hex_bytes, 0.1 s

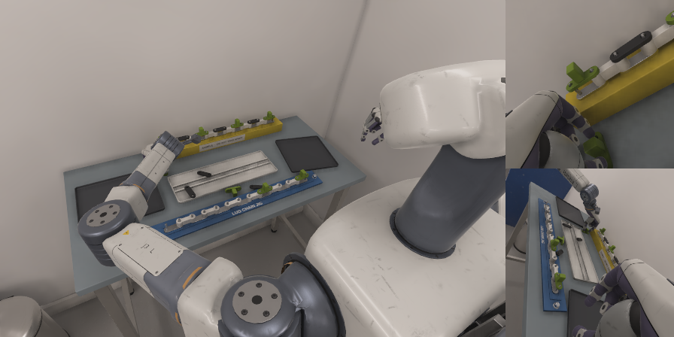R 421 511 742, -26 97 0, -97 -26 1, 15, tips 15 26 124, 15 67 125, 6 44 74, -10 40 66, -21 39 59. L -267 688 748, -8 99 11, 60 13 -79, 14, tips 15 -27 125, 15 -67 126, 6 -43 74, -10 -40 66, -22 -39 60. Base. Camera 712, 5 67 74, 100 -8 0

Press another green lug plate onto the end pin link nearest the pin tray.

800800800800800800D9E800800800800800800800800800800800800800800800800800800800800800DD5800800800800800800800800800800800800800800800800800800
